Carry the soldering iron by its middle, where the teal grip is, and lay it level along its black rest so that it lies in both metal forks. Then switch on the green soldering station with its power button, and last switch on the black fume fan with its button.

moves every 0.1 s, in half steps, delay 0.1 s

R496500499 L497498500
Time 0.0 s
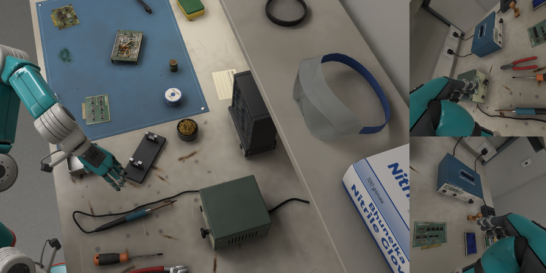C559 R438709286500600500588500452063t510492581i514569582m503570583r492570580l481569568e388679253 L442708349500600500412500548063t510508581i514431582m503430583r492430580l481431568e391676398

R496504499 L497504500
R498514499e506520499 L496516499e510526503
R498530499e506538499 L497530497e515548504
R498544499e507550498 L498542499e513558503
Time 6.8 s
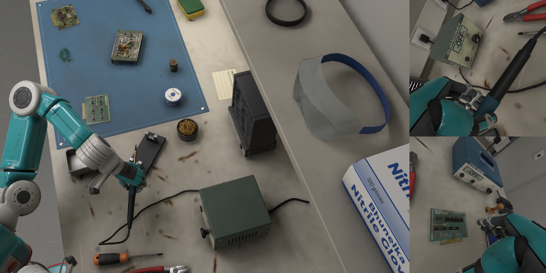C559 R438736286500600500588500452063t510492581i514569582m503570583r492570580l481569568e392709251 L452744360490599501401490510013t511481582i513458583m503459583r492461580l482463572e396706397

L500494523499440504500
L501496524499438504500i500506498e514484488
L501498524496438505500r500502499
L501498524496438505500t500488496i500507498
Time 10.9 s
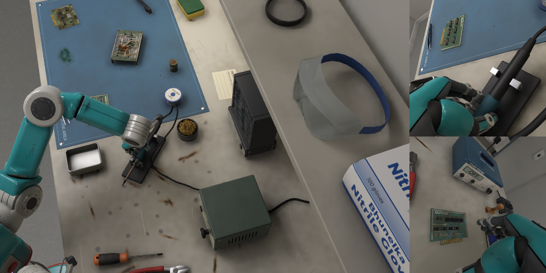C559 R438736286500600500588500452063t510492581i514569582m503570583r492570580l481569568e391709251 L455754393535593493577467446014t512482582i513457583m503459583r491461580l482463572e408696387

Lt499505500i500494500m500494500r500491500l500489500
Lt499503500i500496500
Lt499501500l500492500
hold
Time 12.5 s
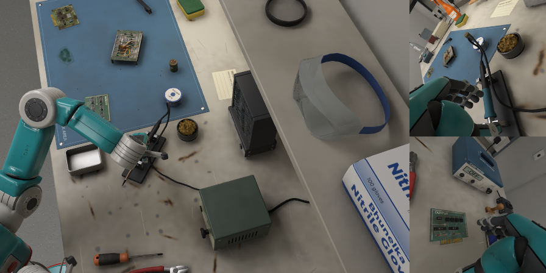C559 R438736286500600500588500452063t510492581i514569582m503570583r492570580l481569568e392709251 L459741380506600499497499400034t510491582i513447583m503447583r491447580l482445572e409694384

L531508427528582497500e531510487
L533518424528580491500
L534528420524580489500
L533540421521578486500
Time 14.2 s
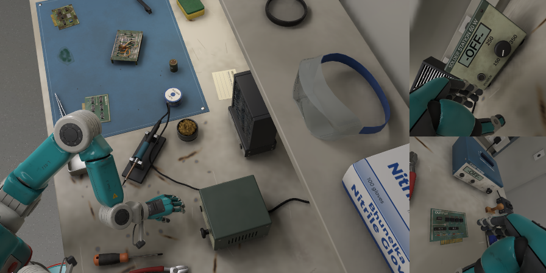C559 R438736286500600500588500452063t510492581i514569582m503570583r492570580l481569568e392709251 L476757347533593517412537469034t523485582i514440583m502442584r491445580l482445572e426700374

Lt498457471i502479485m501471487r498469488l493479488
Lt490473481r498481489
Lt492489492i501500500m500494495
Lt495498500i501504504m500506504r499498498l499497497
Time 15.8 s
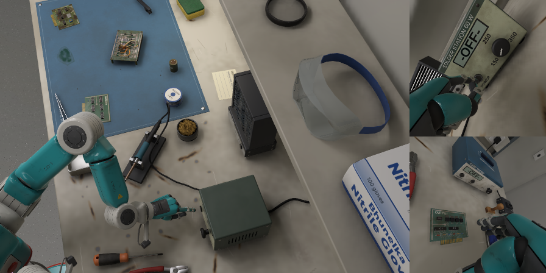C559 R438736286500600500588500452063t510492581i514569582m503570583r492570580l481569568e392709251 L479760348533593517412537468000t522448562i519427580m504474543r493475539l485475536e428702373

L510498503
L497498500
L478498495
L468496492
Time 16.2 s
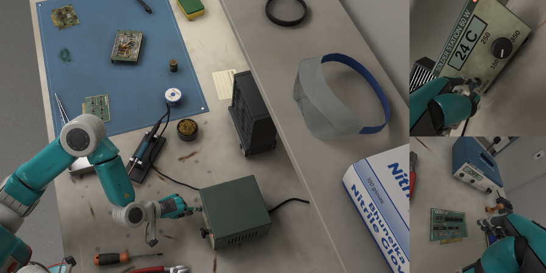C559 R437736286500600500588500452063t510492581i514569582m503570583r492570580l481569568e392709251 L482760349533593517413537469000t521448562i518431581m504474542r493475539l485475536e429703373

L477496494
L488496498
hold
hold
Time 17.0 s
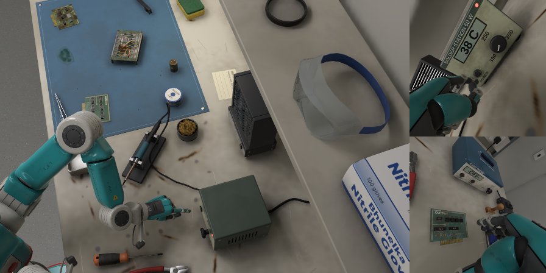C559 R438736286500600500588500452063t510492581i514569582m503570583r492570580l481569568e392709251 L474759348533593517412537469000t521448562i519428580m504474542r493475539l485475536e427700374

L551490595e471512546
L562494599e483512527
L566496597e496518517
L567500595e510526510
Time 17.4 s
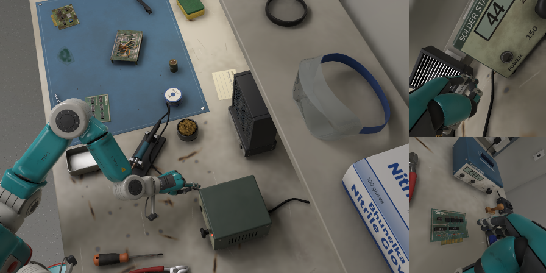C559 R438736287500600500588500452063t510492581i514569582m503570583r492570580l481569568e392709251 L483758366533593516412536468000t521448562i519428580m504474542r493475539l485475536e420702384

L567502592e522530502
L563506587e532534492
L550512569
L534514548
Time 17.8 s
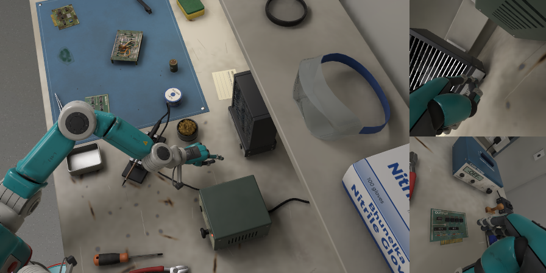C559 R438736286500600500588500452063t510492581i514569582m503570583r492570580l481569568e392709251 L498759386532593517412536469000t521448562i519428580m504474542r493475539l485475536e423708385

L516508525
hold
hold
hold
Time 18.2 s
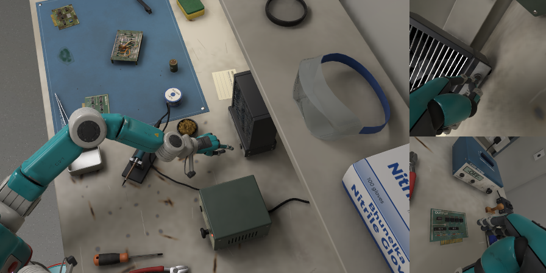C559 R438736286500600500588500452063t510492581i514569582m503570583r492570580l481569568e391709251 L503761393533593517412537469000t521448562i519428580m504474542r493475539l485475536e427712383

hold
hold
hold
L493498499
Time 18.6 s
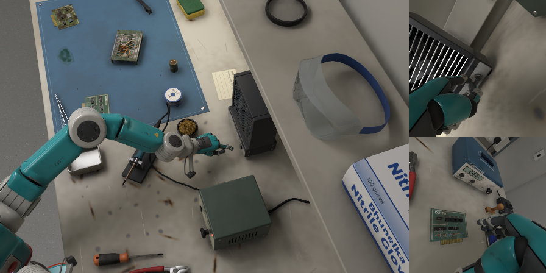C559 R438736286500600500588500452063t510492581i514569582m503570583r492570580l481569568e391709251 L503761393533593517412537469000t521448562i519428580m504474542r493475539l485475536e427712383

hold
hold
hold
L511502506502500501500
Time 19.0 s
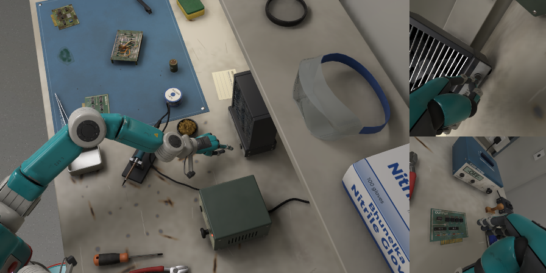C559 R438736286500600500588500452063t510492581i514569582m503570583r492570580l481569568e391709251 L503761393533593517412537469000t521448562i519428580m504474542r493475539l485475536e427712384

L524508512
L525508510
L521502506
L509498502
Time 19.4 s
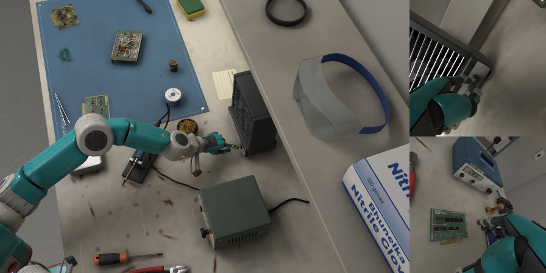C559 R438736286500600500588500452063t510492581i514569582m503570583r492570580l481569568e391709251 L508763395532593518412536469000t521448562i519428580m504474542r493475539l485475536e431715379

hold
L480498496i501497499
L466496491i501496499
L471494492i501496499
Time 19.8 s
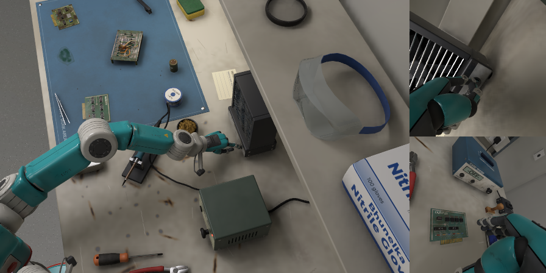C559 R438736286500600500588500452063t510492581i514569582m503570583r492570580l481569568e392709251 L508763395532593518412536469000t521448562i519430581m504474542r493475539l485475536e432715378

L484494495i500498499
hold
hold
L493468497498500499500e499478489
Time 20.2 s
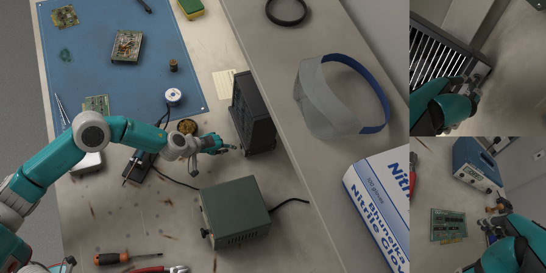C559 R438736286500600500588500452063t510492581i514569582m503570583r492570580l481569568e391709251 L505762394532593518412536469000t521448562i519427580m504474542r493475539l485475536e429713381

L487434494e491452482
L476412491e479436478
L468404489
L457404486498498499500e454444499
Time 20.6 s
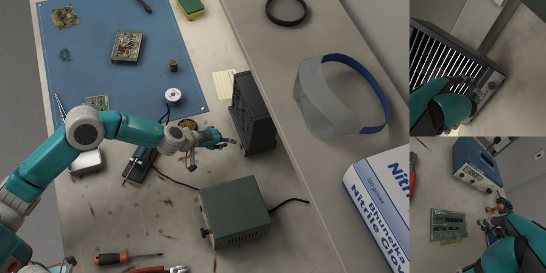C559 R438736286500600500588500452063t510492581i514569582m503570583r492570580l481569568e391709251 L504751393533593517412536469000t521448562i519427580m504474542r493475539l485475536e426704379

L449412484e442460520
L442428479500500500500e442474528
L445444479e449486525
L464466487e472494513
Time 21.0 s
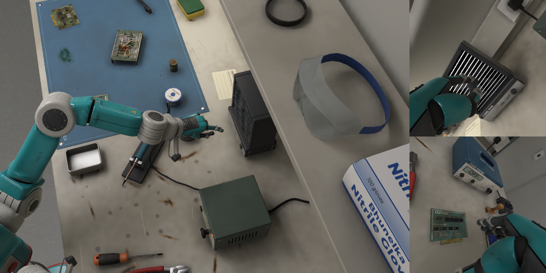C559 R438736286500600500588500452063t510492581i514569582m503570583r492570580l481569568e392708251 L494733390533593516413537468000t521448562i519427580m504474542r493475539l485475536e414694382

Le495500503
L497498497
hold
hold
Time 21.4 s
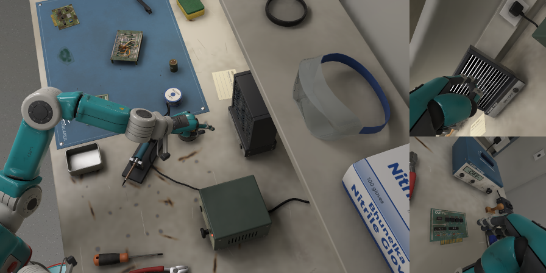C559 R438736286500600500588500452063t510492581i514569582m503570583r492570580l481569568e392709251 L490729388533593517413537468000t521448562i519427580m504474542r493475539l485475536e409693384

hold
hold
hold
hold
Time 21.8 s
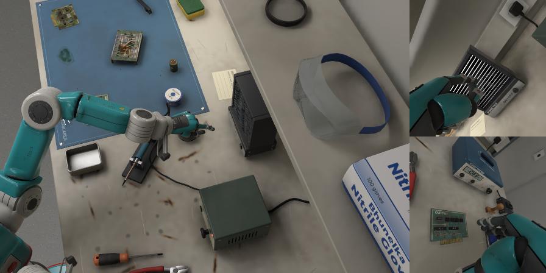C559 R438736286500600500588500452063t510492581i514569582m503570583r492570580l481569568e391709251 L490729388533593516413537468000t521448562i519427580m504474542r493475539l485475536e409693384

hold
hold
hold
hold
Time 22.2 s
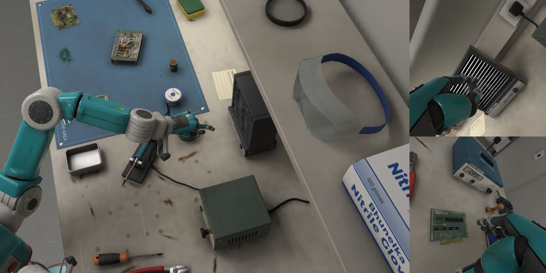C559 R438736286500600500588500452063t510492581i514569582m503570583r492570580l481569568e391709251 L490729388533593516413537468000t521448562i519427580m504474542r493475539l485475536e409693384

hold
hold
hold
hold
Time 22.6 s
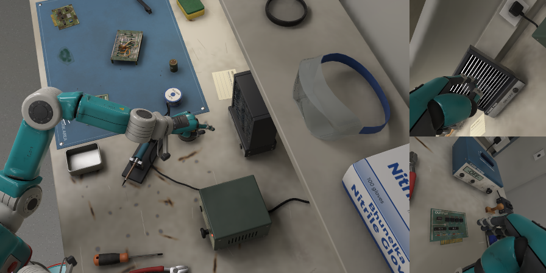C559 R438736286500600500588500452063t510492581i514569582m503570583r492570580l481569568e391709251 L490729388533593516413537468000t521448562i519427580m504474542r493475539l485475536e409693384

hold
hold
hold
hold
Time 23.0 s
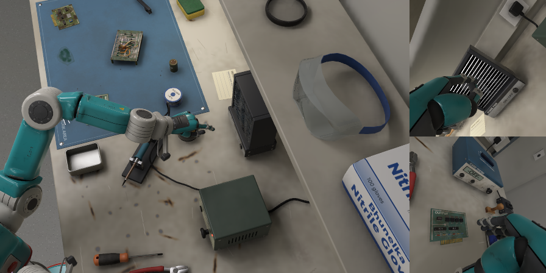C559 R438736286500600500588500452063t510492581i514569582m503570583r492570580l481569568e391709251 L490729388533593516413537468000t521448562i519427580m504474542r493475539l485475536e409693384

hold
hold
hold
hold
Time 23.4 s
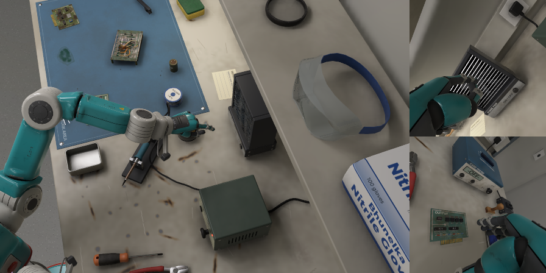C559 R438736286500600500588500452063t510492581i514569582m503570583r492570580l481569568e391709251 L490729388533593516413537468000t521448562i519427580m504474542r493475539l485475536e409693384

done
